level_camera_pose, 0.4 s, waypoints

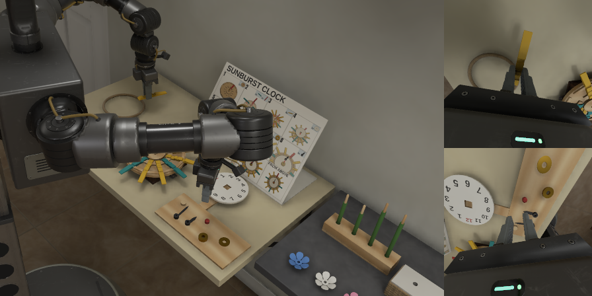R 62 1040 1060, 0 100 0, -23 0 -97, 21. L -165 1060 1575, 5 100 2, 45 -1 -89, 13. Base. Camera 1138, 6 63 77, 99 -10 0
R515760515500600500477500403021 L459765644505600502545499411013 B500500500

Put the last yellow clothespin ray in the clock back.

R516760515501600500477500403021 L463765615509600503593493465007
